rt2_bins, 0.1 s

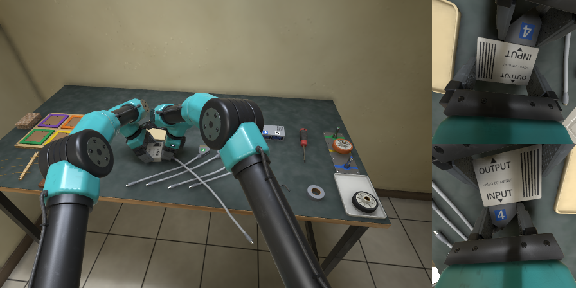R 779 12 828, 7 39 -92, 98 -18 0, 46. L 808 82 823, -7 -40 -91, -98 18 0, 90. Camera 51 -19 1508, 72 -17 -67, -23 -97 0

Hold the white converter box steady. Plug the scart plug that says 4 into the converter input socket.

0 128 128 128 128 128 128 160 128 128 128 128 128 128 41
